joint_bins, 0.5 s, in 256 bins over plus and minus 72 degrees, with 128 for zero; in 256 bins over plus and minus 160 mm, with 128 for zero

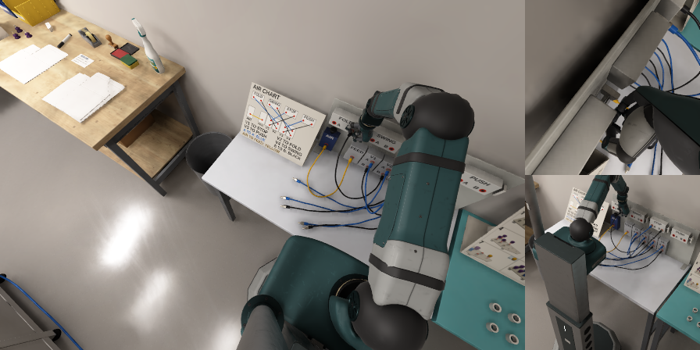R joints -14 59 78 35 113, 672 179 1079, 19 62 -76, -4 -77 -64, 2, tips 16 35 106, 19 58 109, 6 45 62. Torso joints 915. Base. Camera -6 204 1846, 38 22 -90, 50 -86 0

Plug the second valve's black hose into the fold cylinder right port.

128 128 128 128 128 31 125 112 134 126 145 134 128 128 130 128 128 128 128
